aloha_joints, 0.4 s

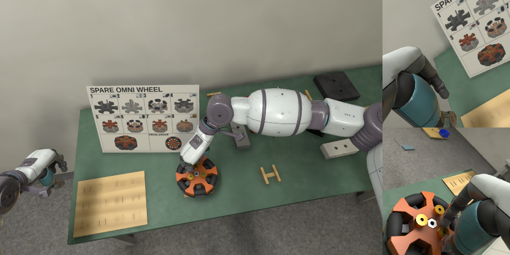R joints 125 33 -92 95 120 -62 -54, 695 45 885, -1 4 -100, -31 95 4, 3, tips 15 41 153, 29 74 155, 9 55 87. L joints 150 73 -110 97 91 -56 12, 781 469 990, 0 0 -100, -97 24 0, 14, tips 21 -34 153, 23 -82 155, 8 -54 93. Torso joints 316. Base. Camera 396 148 1687, 48 -16 -86, -36 -93 -3
[2.610, 1.274, -1.923, 1.699, 1.585, -0.983, 0.201, 0.11, 0.021, -0.034, 0.153, 0.023, -0.082, 0.155, 0.008, -0.054, 0.093, 2.174, 0.570, -1.612, 1.654, 2.103, -1.078, -0.948, 0.03, 0.015, 0.041, 0.153, 0.029, 0.074, 0.155, 0.009, 0.055, 0.087, 0.316, 0.000, 0.000, 0.000]

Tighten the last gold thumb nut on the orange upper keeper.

[2.611, 1.274, -1.923, 1.699, 1.585, -0.983, 0.202, 0.12, 0.021, -0.034, 0.153, 0.023, -0.082, 0.154, 0.008, -0.054, 0.093, 2.174, 0.570, -1.612, 1.655, 2.102, -1.078, -0.947, 0.07, 0.021, 0.036, 0.153, 0.024, 0.079, 0.155, 0.009, 0.055, 0.087, 0.316, 0.000, 0.000, 0.000]
